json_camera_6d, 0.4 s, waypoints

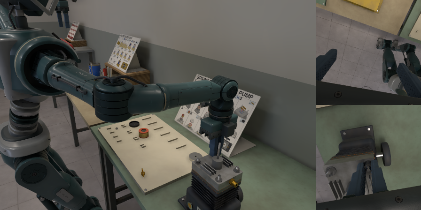R 179 145 698, 0 92 40, 82 -23 52, 12. L -516 -440 1237, 0 92 40, 60 32 -73, 110. Base. Camera 605, 0 -92 -40
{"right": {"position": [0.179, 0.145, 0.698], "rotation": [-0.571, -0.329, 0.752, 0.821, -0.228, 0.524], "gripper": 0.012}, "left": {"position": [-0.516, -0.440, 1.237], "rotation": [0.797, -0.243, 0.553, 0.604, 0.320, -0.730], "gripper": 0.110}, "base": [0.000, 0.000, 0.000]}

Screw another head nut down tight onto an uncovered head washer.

{"right": {"position": [0.179, 0.147, 0.699], "rotation": [-0.218, -0.391, 0.894, 0.976, -0.086, 0.201], "gripper": 0.000}, "left": {"position": [-0.516, -0.441, 1.236], "rotation": [0.797, -0.243, 0.553, 0.604, 0.321, -0.730], "gripper": 0.110}, "base": [0.000, 0.000, 0.000]}
